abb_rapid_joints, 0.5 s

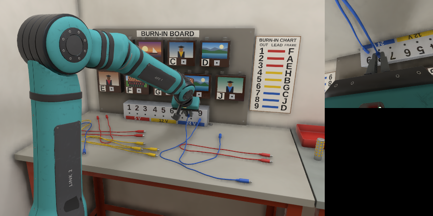R joints 9 1 115 33 24 -43, 779 -71 876, 70 10 -70, -14 99 0, 10. Camera -325 -465 1277, 86 41 -30, 43 -90 -1
MoveAbsJ [9.4,0.8,115.0,32.6,23.5,-43.1], vmax, fine, tool0;
g_MoveTo 10.0;

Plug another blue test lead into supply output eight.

MoveAbsJ [9.1,2.6,115.9,34.5,21.3,-44.6], vmax, fine, tool0;
g_MoveTo 0.0;
